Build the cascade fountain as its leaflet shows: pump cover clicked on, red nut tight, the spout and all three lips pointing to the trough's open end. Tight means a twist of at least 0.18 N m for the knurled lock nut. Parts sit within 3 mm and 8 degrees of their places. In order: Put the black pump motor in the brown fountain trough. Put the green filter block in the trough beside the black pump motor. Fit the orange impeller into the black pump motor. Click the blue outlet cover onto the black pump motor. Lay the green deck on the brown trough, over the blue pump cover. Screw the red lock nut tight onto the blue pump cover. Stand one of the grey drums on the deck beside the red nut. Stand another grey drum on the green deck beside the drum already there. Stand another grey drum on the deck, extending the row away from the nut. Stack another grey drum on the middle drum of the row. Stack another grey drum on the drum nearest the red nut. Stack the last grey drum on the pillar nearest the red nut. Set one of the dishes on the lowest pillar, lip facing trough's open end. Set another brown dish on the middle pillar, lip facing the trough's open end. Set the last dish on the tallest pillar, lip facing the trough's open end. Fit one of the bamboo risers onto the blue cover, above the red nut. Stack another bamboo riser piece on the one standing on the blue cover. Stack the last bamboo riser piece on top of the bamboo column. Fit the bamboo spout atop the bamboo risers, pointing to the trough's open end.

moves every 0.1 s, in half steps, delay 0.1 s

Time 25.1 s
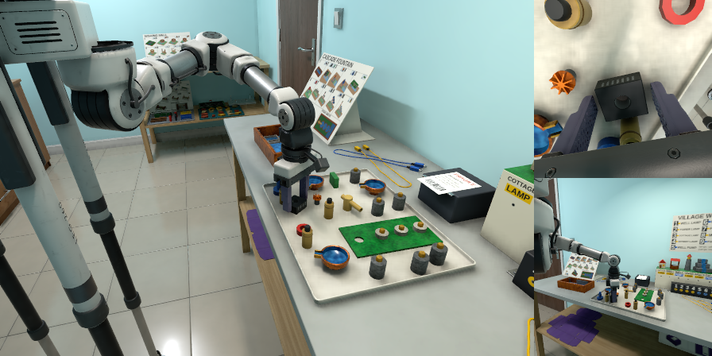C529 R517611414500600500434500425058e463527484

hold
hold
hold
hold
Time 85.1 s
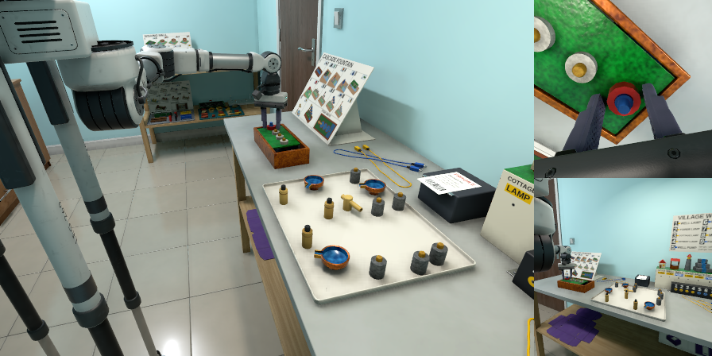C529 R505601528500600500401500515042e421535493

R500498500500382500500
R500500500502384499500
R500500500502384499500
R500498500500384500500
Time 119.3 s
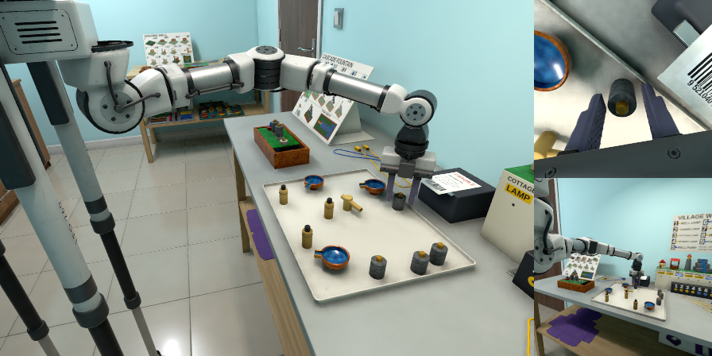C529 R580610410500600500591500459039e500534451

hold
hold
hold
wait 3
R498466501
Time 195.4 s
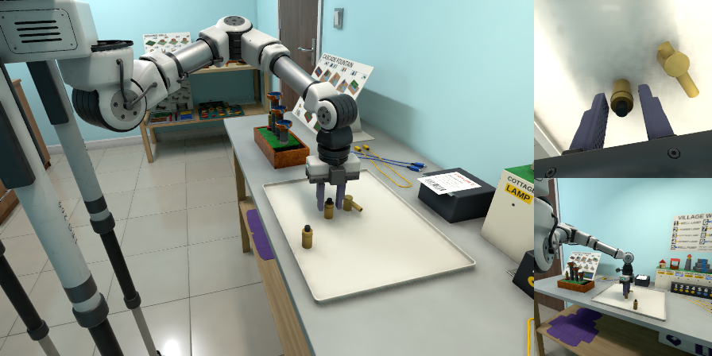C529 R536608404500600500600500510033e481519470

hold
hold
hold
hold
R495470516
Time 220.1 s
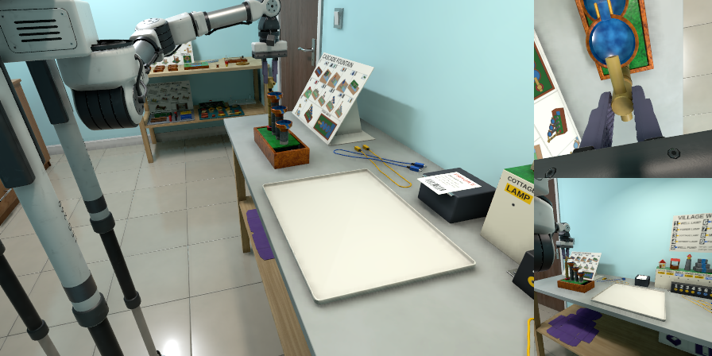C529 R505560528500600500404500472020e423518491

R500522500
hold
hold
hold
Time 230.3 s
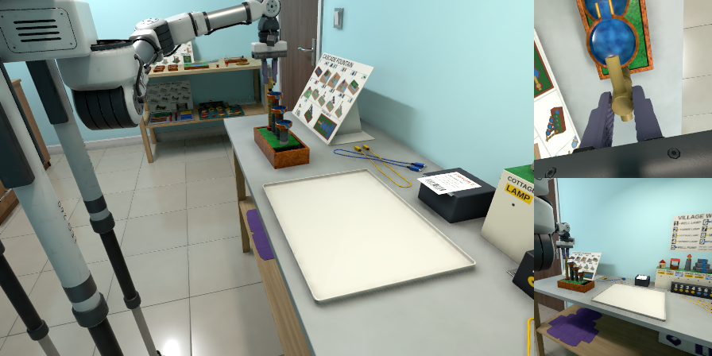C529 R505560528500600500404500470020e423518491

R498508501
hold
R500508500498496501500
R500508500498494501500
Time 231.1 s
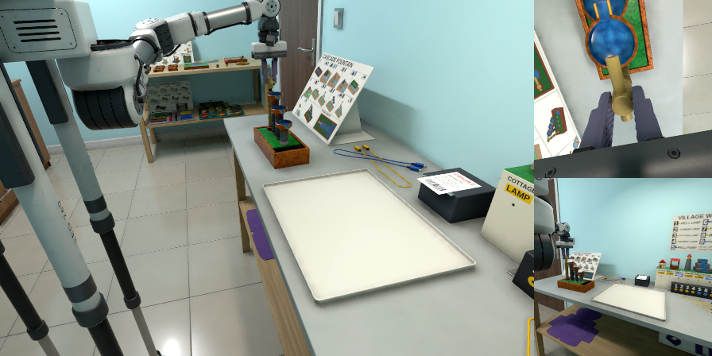C529 R504560528500600500404500473020e423518491

R498508501498498501500
R501508502498494501500
hold
R503508501500502500500
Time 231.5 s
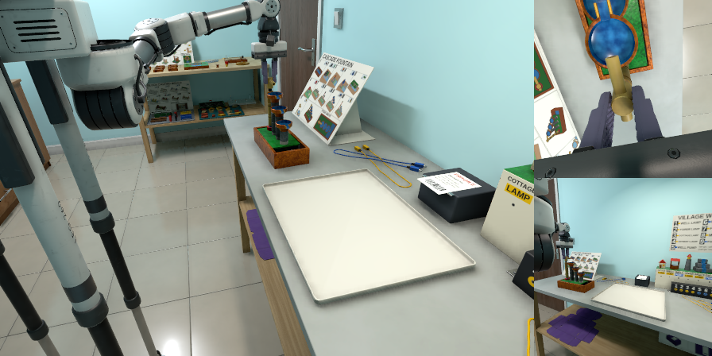C529 R505560528500600500404500471020e423518491

R501508502500506500500
hold
R502508499500498500500
R502508499500494500500
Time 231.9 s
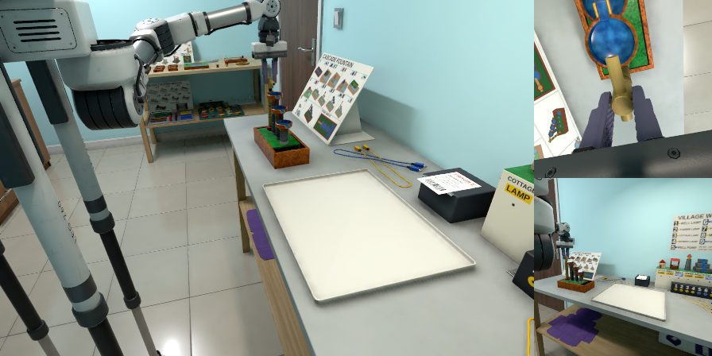C529 R505560528500600501404500473020e423518491

R500508500498494501500
R499508498498500501500
R499508498500506500500
R500508500500506500500
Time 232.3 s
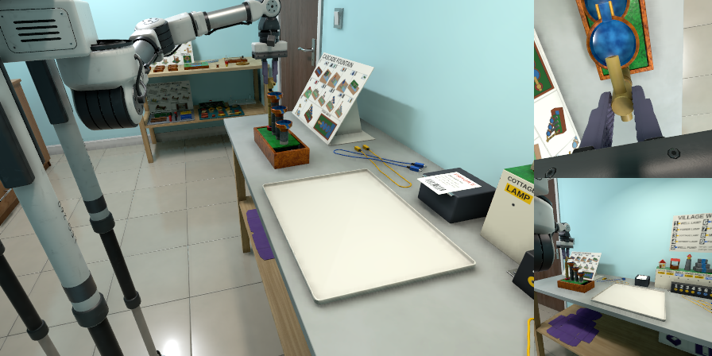C529 R505560528500600500404500472020e423518491

R498508501
R498508501498496501500
R496508502498492501500
R498508501500496500500
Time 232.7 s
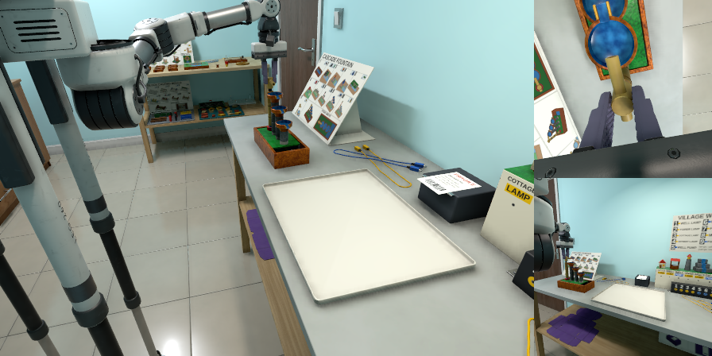C529 R504560528500600500404500472020e423518491

R499508503500504500500
R500508504498508501500
R501508502498504501500
R501508502500496500500
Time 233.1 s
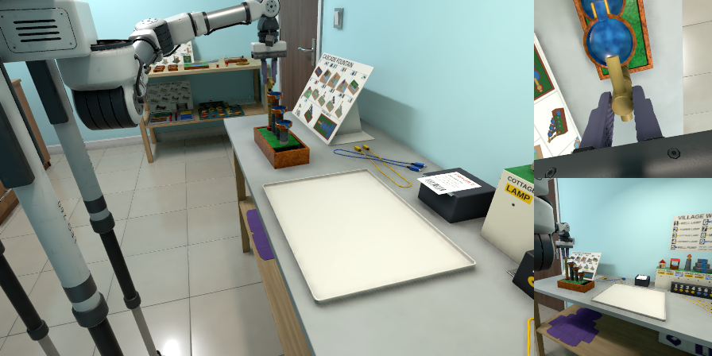C529 R504560528500600500404500474020e423518491

R503508501500492500500
R502508504
R501508502498502501500
R503508501498508501500
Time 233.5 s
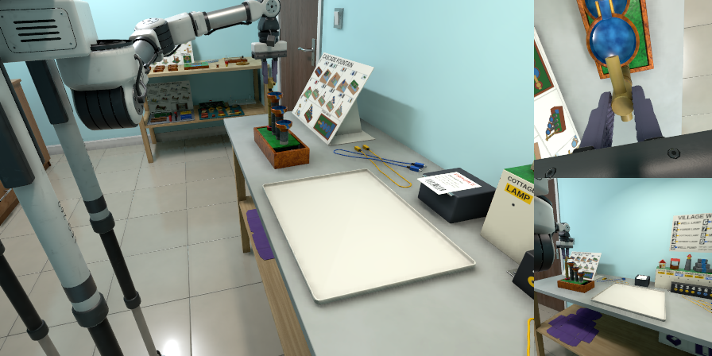C529 R505560529500600500404500471020e423518491

R504508498500506500500
R504508498500498500500
R501508497500492500500
hold
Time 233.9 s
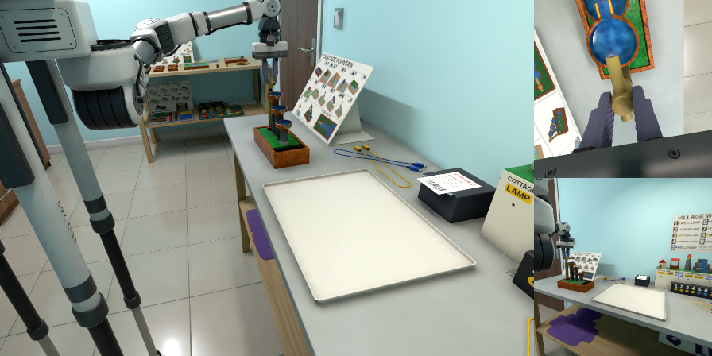C529 R505560528500600500404500471020e423518491

R500508500500502500500
R500508500498506501500
R499508498497506499500
R499508498499500498500
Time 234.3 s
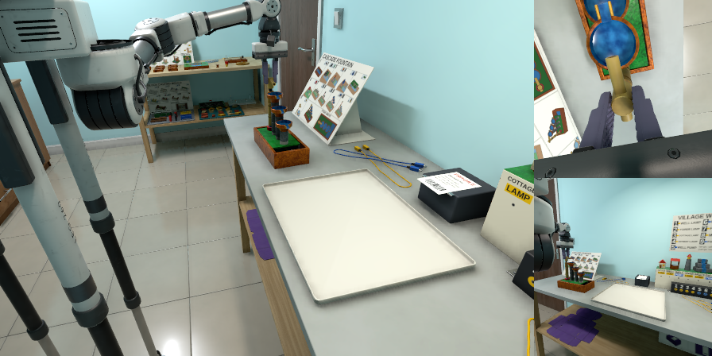C529 R505560528500600500404500473020e423518491

R498508501500494500500
R498508501
hold
R497508499498504501500
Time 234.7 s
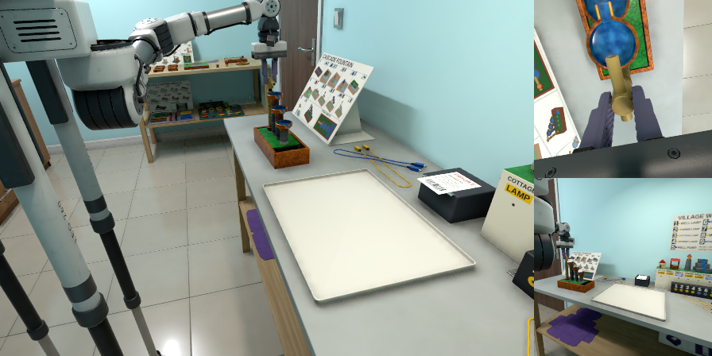C529 R505560528500600501404500471020e423518491

R497508499498506501500
R498508501
R499508503500496500500
R499508503500492500500
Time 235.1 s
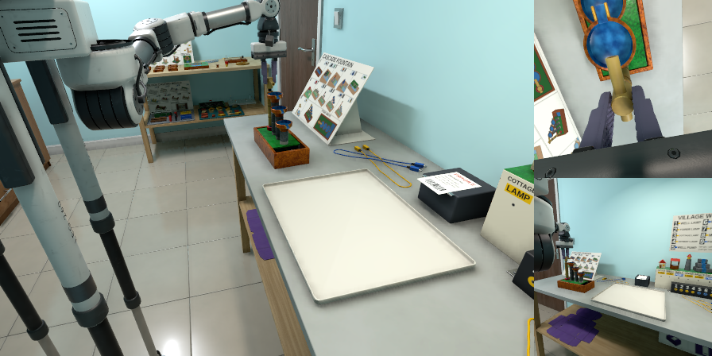C529 R504560528500600500404500472020e422518491

R499508503498496501500
R500508504498504501500
R502508504500508500500
hold
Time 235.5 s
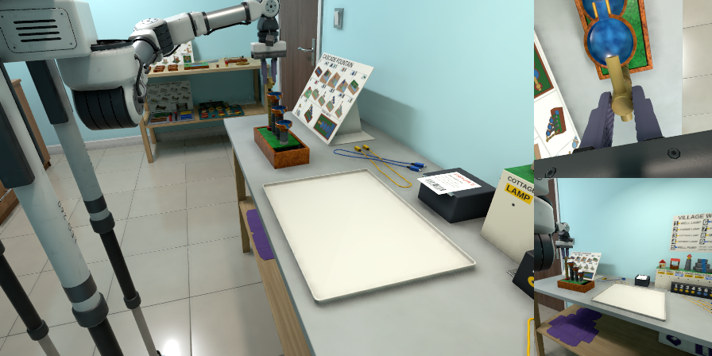C529 R504560529500600500404501473020e423518491

R500508500498496501500
R501508502498492501500
R504508503
R504508503500502500500
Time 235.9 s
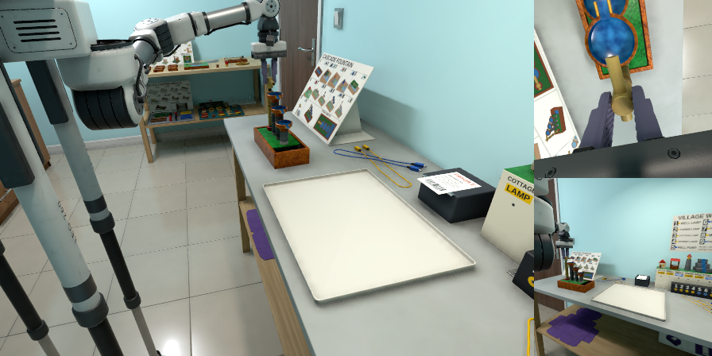C529 R504560529500600500404500471020e423518491

R501508502500508500500
R502508499
R502508499500498500500
R503508501498494501500
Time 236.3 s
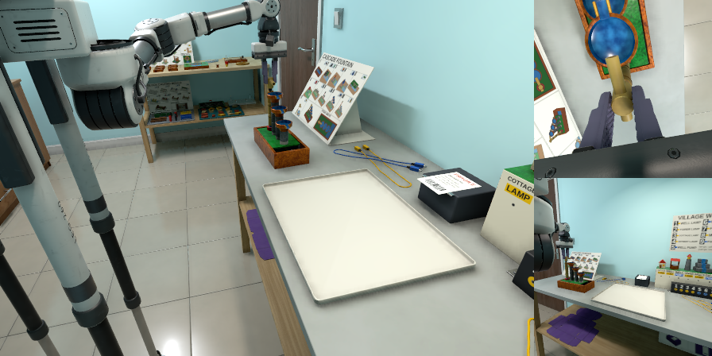C529 R505560529500600500404501473020e423518491

R503508501498494501500
R504508498500500500500
R501508497500506500500
R499508498500506500500
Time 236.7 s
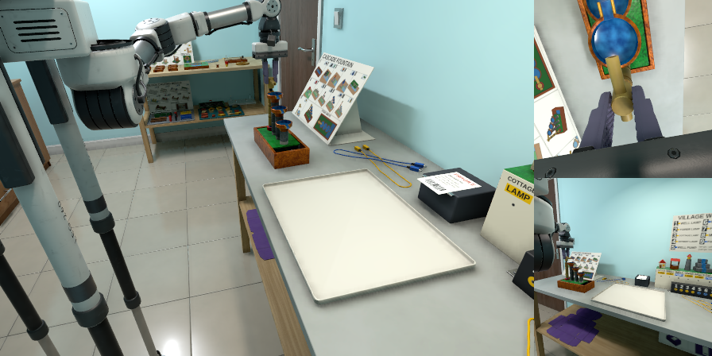C529 R505560528500600500404500472020e424518491

hold
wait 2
R501500502500498500500
R501500502498496501500
R500494500498496501500
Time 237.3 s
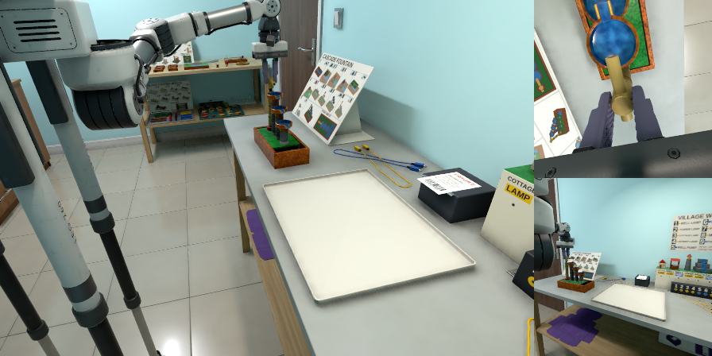C529 R505560528500600501404500473020e423518491

R498486501
R498480501500498500500
R498480501500498500500
R500488500
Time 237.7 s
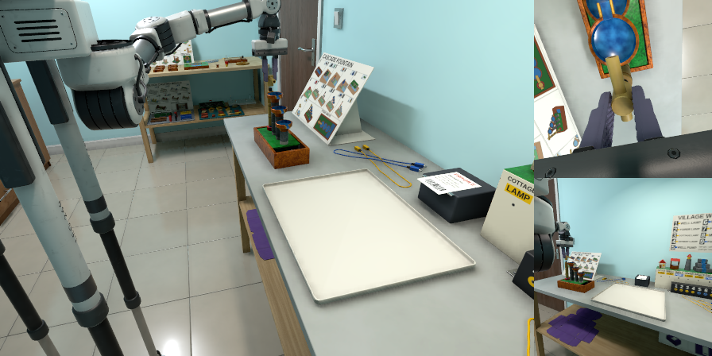C529 R505558528500600500404500471020e424517491

hold
hold
hold
R500506500
R499512498500502500500
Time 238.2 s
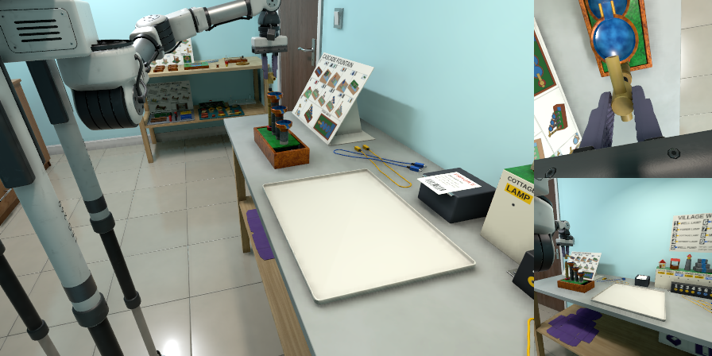C529 R505556528500600500404500471020e424516491

R498516501
R498514501
R500510500
hold
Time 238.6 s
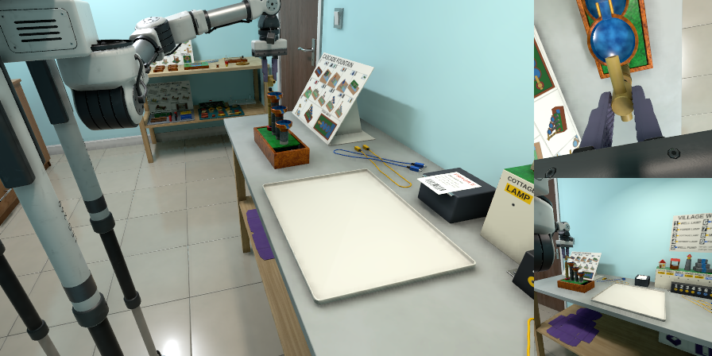C529 R505559528500600500404500471020e424517491

R500500500
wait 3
R500502500
R500504500
R500506500
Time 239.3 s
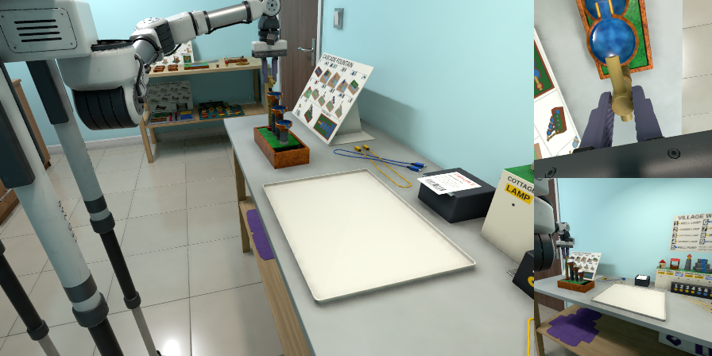C529 R505560528500600500404500471020e423518491

R500508500
R500508500
R500510500
R500510500
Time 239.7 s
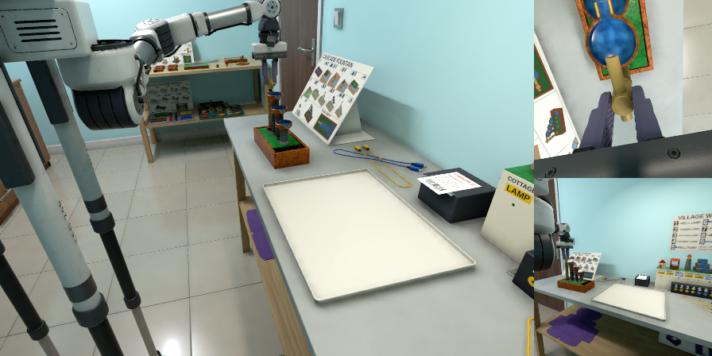C529 R505561528500600500404500471020e423518491

R500508500
R500506500
R500504500
hold
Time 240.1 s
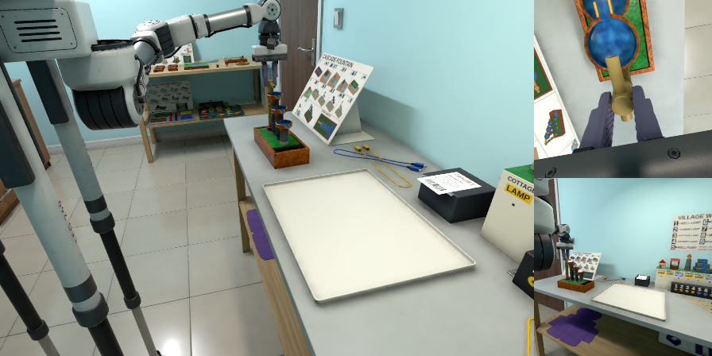C529 R505563528500600500404500471020e423519491

hold
R500502500500500500510
R500502500500500500509
hold
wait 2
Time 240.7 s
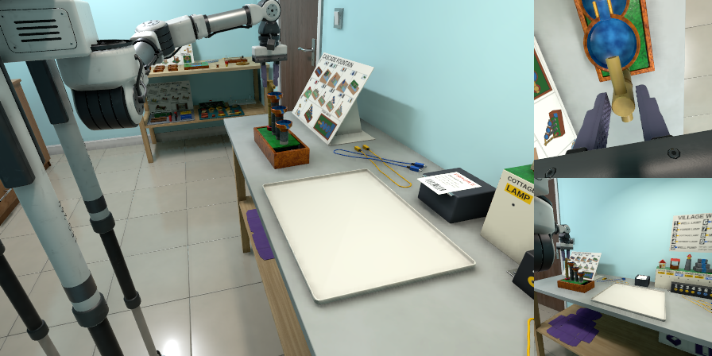C529 R505563528500600500404500471029e423519491

hold
R500482500
R500450500
R499418498500500500540
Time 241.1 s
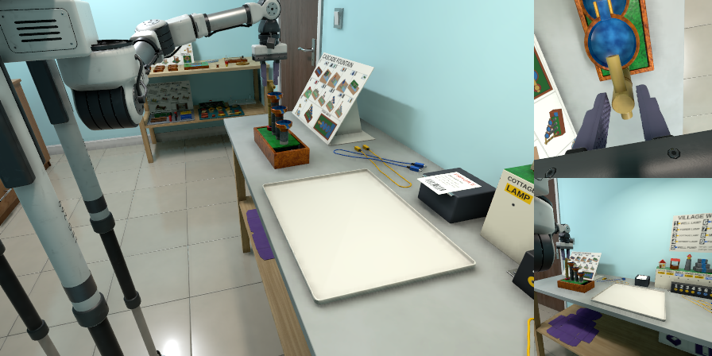C529 R505560528500600500404500471029e423519491

R499396494500502500540
R494402470500500500540
R488428430500500500540
R481458407500500500540
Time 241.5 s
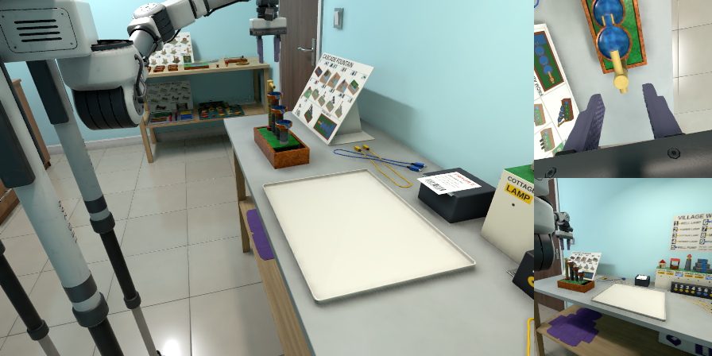C529 R504541524500600500404500471049e425509488

R478482401500500500534
R483502415
R486514435
R492516461
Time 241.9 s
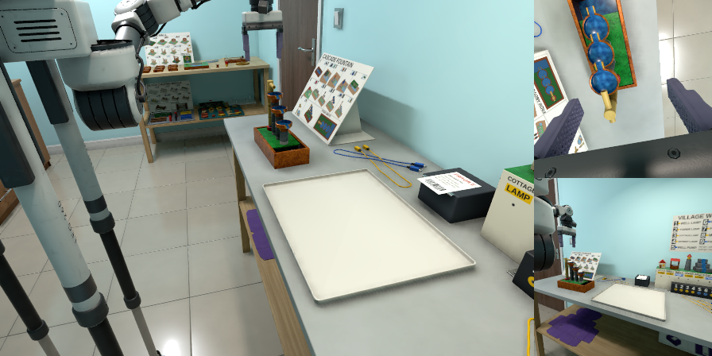C529 R499538504500600501404500472090e413506486

R497510484
hold
R500500500
hold
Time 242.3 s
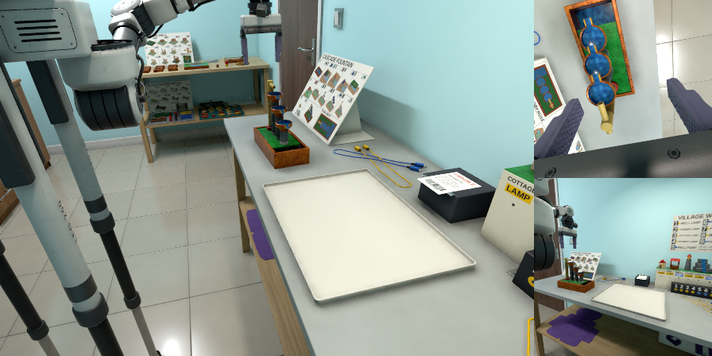C529 R499539502500600500404500472090e412506486

hold
hold
hold
hold
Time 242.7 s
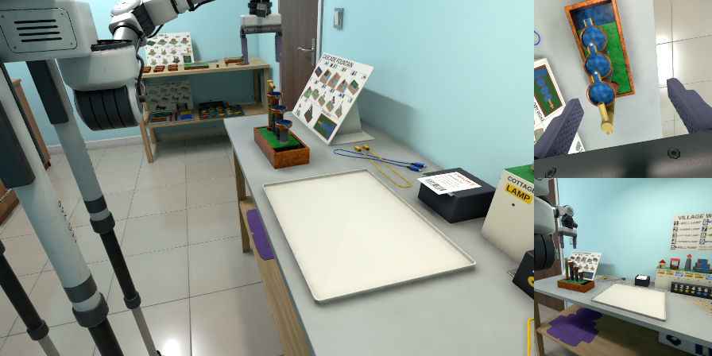C529 R499539502500600500404500472090e412506486

hold
hold
hold
hold
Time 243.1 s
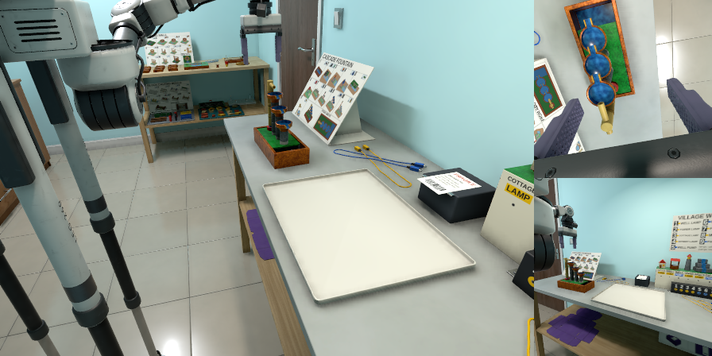C529 R499539502500600500404500472090e412506486

done
